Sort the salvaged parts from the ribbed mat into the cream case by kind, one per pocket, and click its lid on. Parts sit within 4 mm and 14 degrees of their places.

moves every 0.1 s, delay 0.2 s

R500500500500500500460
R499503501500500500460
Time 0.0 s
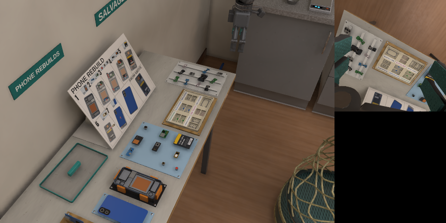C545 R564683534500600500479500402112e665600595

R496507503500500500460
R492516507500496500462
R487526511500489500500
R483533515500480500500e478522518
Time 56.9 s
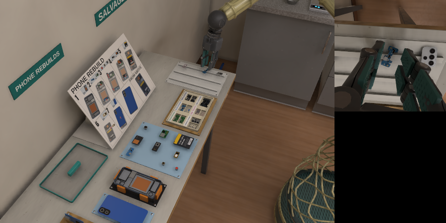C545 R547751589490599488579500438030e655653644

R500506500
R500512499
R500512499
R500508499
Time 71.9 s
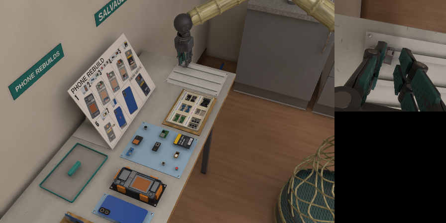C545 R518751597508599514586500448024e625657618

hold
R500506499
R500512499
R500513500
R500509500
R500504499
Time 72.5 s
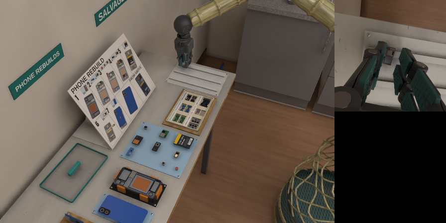C545 R518754597509599514586500448024e624658618

R500501499
hold
R500500500500500501487
hold
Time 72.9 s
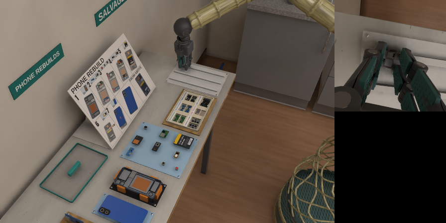C545 R518756597509599514586500448024e623659618

hold
hold
hold
hold
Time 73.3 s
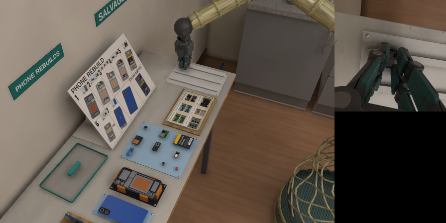C545 R518756597508599514586500448015e624659618

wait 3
R500501500
hold
hold
R500495498
R501488494
R504482481e502491496
R506482467500499500500
R508485457499498500500
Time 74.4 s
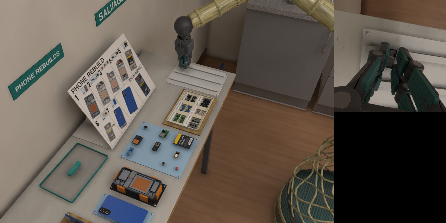C545 R519753595508599513585500448015e624657617

R509489452498498501500
R509493451497498501500e498491490
R509494451496498501500e497495491
R510497451496498501500e497494490
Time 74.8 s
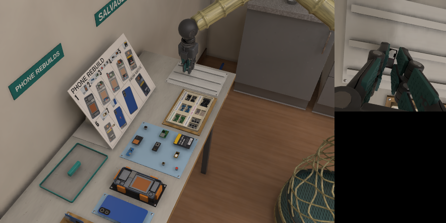C545 R522747576506599512587501450015e624651612

R510497451497497501500e496494488
R509497450497497501500e495494486
R509499450497498501500e494495485
R509500451497498502500e494496485
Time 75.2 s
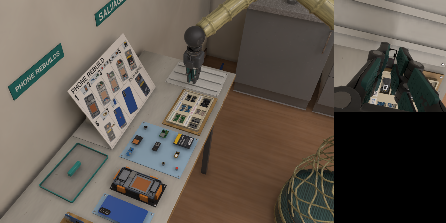C545 R527745551504600507589500454015e622647606

R510501451496497502500
R509502451496497501500
R509504451497498501500
R508507454498499501500e490501479
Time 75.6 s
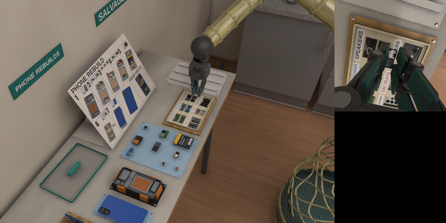C545 R530745532501600503590500457015e620646600

R508510460e489505482
R505513475499499500500e491505487
R502512490e495505494
R501507497
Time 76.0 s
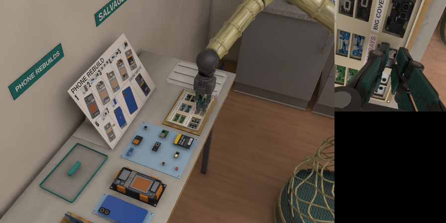C545 R534750512500600501591500459015e614646589

R500502500
hold
hold
R500503500
R500506501
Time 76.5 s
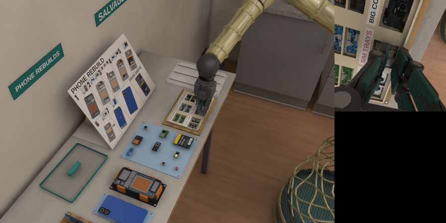C545 R534752511500600500591500459015e613647588

R500505500
R500502500500500500510
R500500500500500500505
R500500500
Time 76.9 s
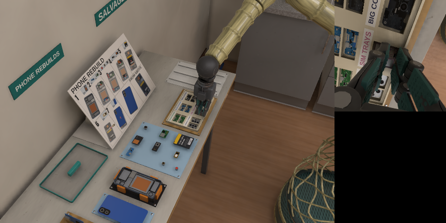C545 R534754512500600500591500459015e613648588

hold
hold
hold
R500492500
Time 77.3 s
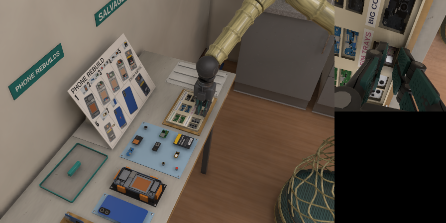C545 R534754512500600500591500459020e613648588

R500482500
R501468499e508487503
R501460499e510484503
R500466500e509486501
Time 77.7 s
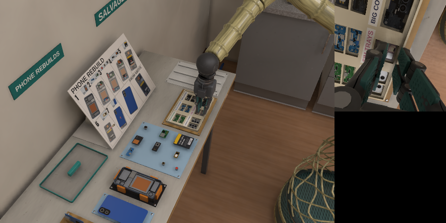C545 R534746512500600500591500459020e615645589

R500477500e506491500
R500490499e503496500
Re501499500
hold
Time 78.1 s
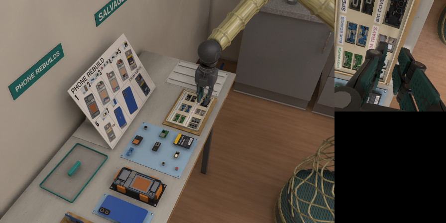C545 R534735512500600500591500459020e618640589

R500499500
B501500501
B506500508
B516500520
R498502498 B528501534
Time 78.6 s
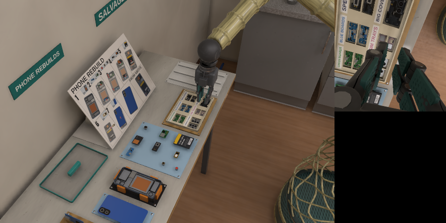C545 R534735511500600500591500460020e616640588

B538502547
R498502498 B546502556
R500500498 B553503563
B558504570
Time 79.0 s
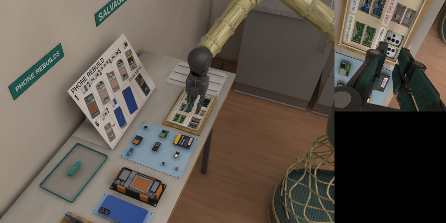C545 R521735493500600500595500469020e597640579

B559504572
R500500498 B558504569
B554503565
R501499500 B548503557
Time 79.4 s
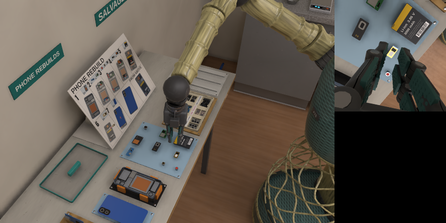C545 R498735447500600500600500492020e546640543

B540502548
B529501535
R502498502 B518501522
R502497503
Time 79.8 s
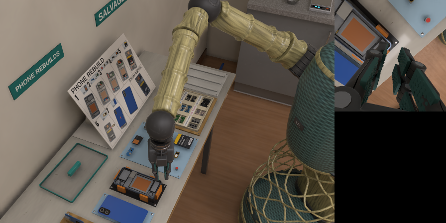C545 R489736414500600501600500507020e526640522

R500498503
hold
hold
R499501499500500500512 B500500500
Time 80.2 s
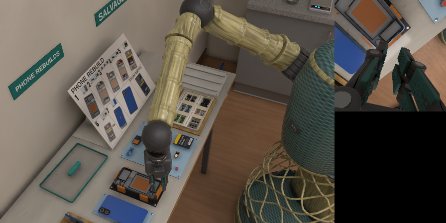C545 R487735407500600500599500511020e521640516

R494500503
R485499506
R472501510500502500500
R461503514500504500500
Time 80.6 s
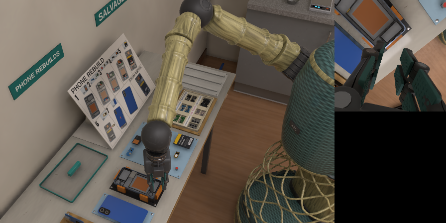C545 R485735408500600500599500511032e520641517

R454503517500508500500e491515506
R451502519500511500500e491516505
R450503519500512500500e492515502
R451504518500513501500e493514498
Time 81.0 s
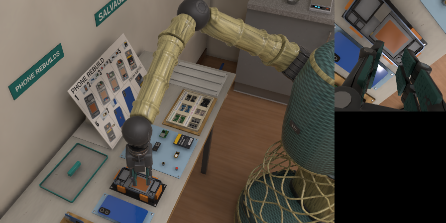C545 R467736415501600500600499502032e517647519

R451504518500514501500e493515496
R450504518500514501500e492518494
R450505518500513501500
R451506518500513501500
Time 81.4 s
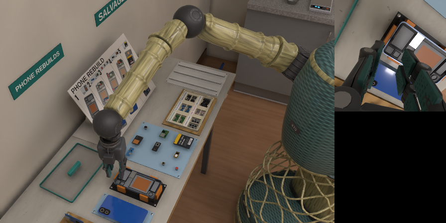C545 R445738423501600500598499482032e513654518

R452507517500513501500
R452508517500513501500
R454512516500510501500
R459514514501507501500
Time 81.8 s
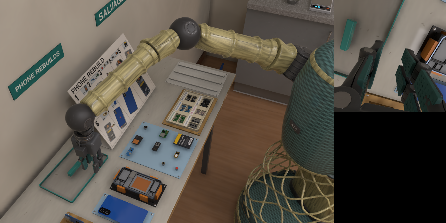C545 R423741431501600500593499462032e510665511

R473515509
R488513504
R497507501500500501500
hold
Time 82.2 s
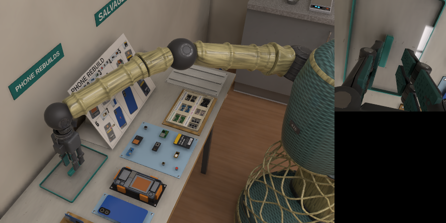C545 R408747437501600500589499454032e508678502

hold
R500499499
hold
R500504500
R500512500e498508503
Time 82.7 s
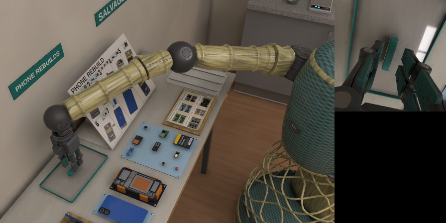C545 R407748437500600500589500454032e508678502

R500517499
R499516499
R500511499
R501505500
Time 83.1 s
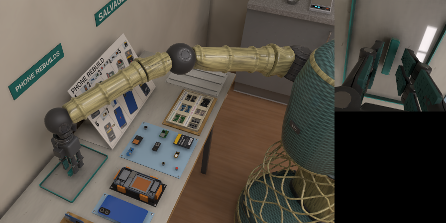C545 R407753437500600500589500454032e507682503

R500501500
R500500500
hold
hold
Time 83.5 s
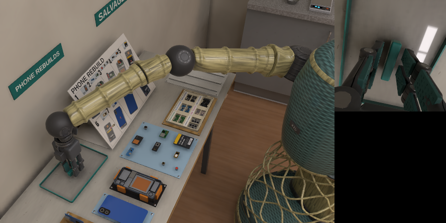C545 R407756437500600500589500454032e507682503

R500499500500500501475
hold
R501500500500500500500
hold
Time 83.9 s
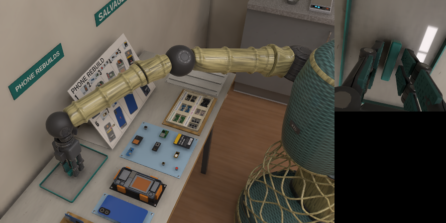C545 R407756437500600500589501454022e507682503

hold
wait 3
R500493499
R502484498
R510472493
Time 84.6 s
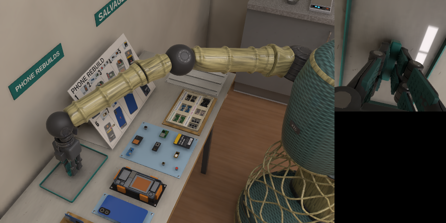C545 R407755437500600500589500454014e507681503

R520465488
R531467482e507466512
R540476477e507468513
R544485476
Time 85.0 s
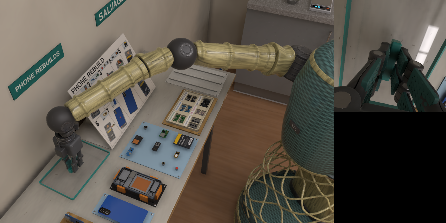C545 R413743433499600500589501454014e509669506

R548489478
R551493483
R552495488500499499500e509474517
R553498495
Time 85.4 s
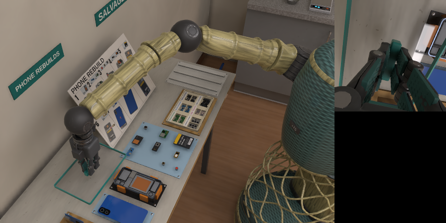C545 R433737423499600500589501454014e514655512

R553500502
R553500510499499499500e510475528
R551501518e510478533
R546503526e510480535
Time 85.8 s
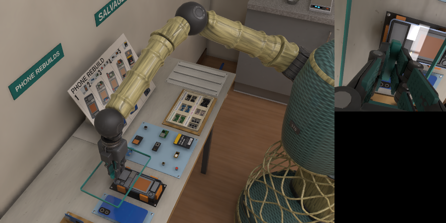C545 R454736421499600500589501455014e517645518

R543504532e511482536
R540503536501499499500e512484538
R537503540e512486540
R533503542e512488542
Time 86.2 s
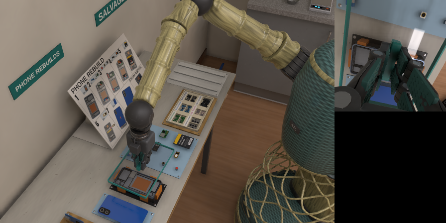C545 R475737432499600499590501456014e522636534

R531505544500499499500e513491543
R529505545e515494544
R527504547e516495545
R526503548e516498546
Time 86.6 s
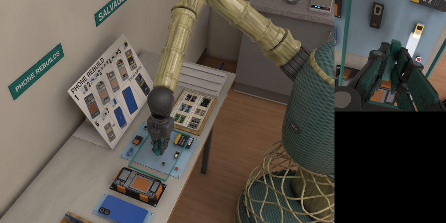C545 R492739452499600499591501457014e530629557

R524504548501499499500e517500546
R523505549e519503547
R522505549e520505548
R521505549e521508548
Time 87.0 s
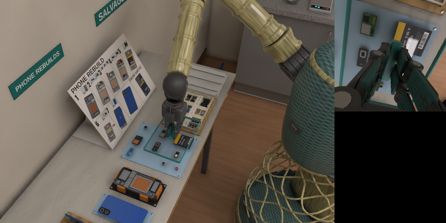C545 R504741473499600499591500458014e538629578

R520505550e524511550
R520506550501499500500e526515551
R519507549e527519551
R517509548e527522550
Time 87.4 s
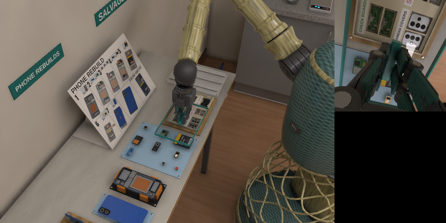C545 R513743495500600499591500459014e549634601

R515510543e525524545
R510511530
R504511515
R501507505
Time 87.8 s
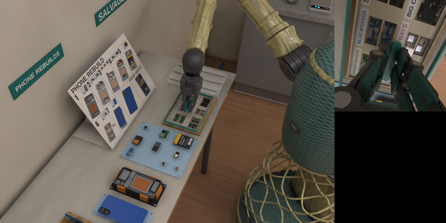C545 R521748515499600499591500459014e559644620

hold
hold
hold
R500500499
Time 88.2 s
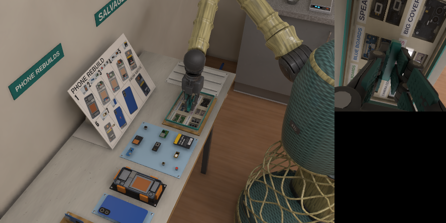C545 R522750517500600500591500459014e560645621

R501501499
R501503499
R500505499
R500505499
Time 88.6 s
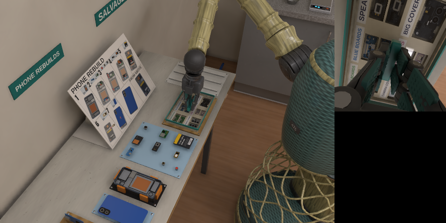C545 R522750517500600500591500459014e559645621

R500504500
hold
hold
hold
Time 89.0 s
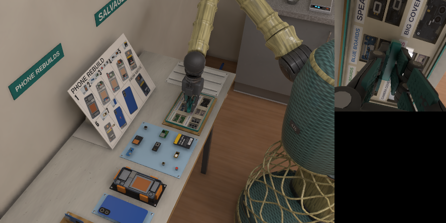C545 R522753517500600500591500459014e559645620

R500506499
R500511499
R500515500
R500518500
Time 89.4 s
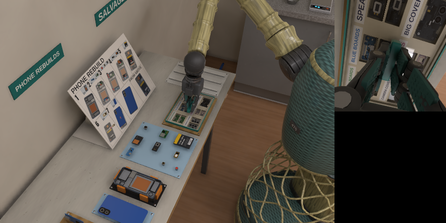C545 R522753517499600500591500459014e558645620

R500517500e494508500
R500515500
R500509500
R500503500
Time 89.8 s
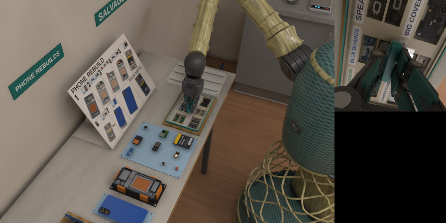C545 R522754517499600500591501459014e558646620

R500498500
R500494500
hold
R501496499
